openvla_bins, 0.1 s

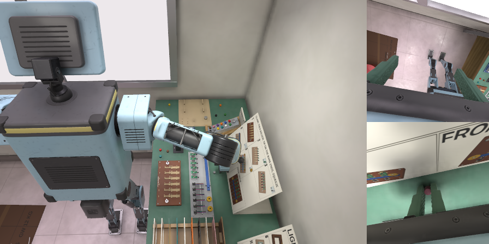R 203 260 1255, 1 63 77, 3 77 -63, 13. L -696 -324 1133, 0 63 77, 100 -3 2, 110. Base. Camera 1146, 0 -64 -77

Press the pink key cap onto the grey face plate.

128 125 125 128 128 128 0 128 128 128 128 128 128 255 128 128 128
